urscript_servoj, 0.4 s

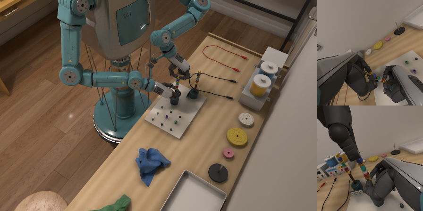R joints 10 28 -44 103 4 -23 93, 441 -27 108, 19 84 -50, 98 -22 0, 0, tips 18 35 107, 19 55 109, 6 45 63. L joints 72 2 -90 95 34 -107 111, 439 -28 189, 0 0 -100, -91 -41 0, 1, tips 18 -34 106, 19 -57 108, 7 -43 71. Torso joints 402. Base. Camera 891 -759 1133, -36 47 -81, 75 66 5
servoj([0.1820, 0.4844, -0.7715, 1.7907, 0.0758, -0.3971, 1.6178]) # right
rq_move(255) # right
set_thumb([0.018, 0.035, 0.107]) # right
set_index([0.019, 0.055, 0.109]) # right
set_middle([0.006, 0.045, 0.063]) # right
servoj([1.2578, 0.0355, -1.5745, 1.6574, 0.5996, -1.8613, 1.9433]) # left
rq_move(252) # left
set_thumb([0.018, -0.034, 0.106]) # left
set_index([0.019, -0.057, 0.108]) # left
set_middle([0.007, -0.043, 0.071]) # left
set_torso([0.402])
set_base([0.000, 0.000, 0.0000])

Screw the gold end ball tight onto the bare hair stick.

servoj([0.1826, 0.4845, -0.7721, 1.7901, 0.0770, -0.3978, 1.6181]) # right
rq_move(254) # right
set_thumb([0.020, 0.050, 0.099]) # right
set_index([0.021, 0.041, 0.099]) # right
servoj([1.2509, 0.0348, -1.5795, 1.6501, 0.5939, -1.8534, 1.9438]) # left
rq_move(255) # left
set_thumb([0.019, -0.048, 0.099]) # left
set_index([0.021, -0.044, 0.101]) # left
set_middle([0.007, -0.043, 0.067]) # left
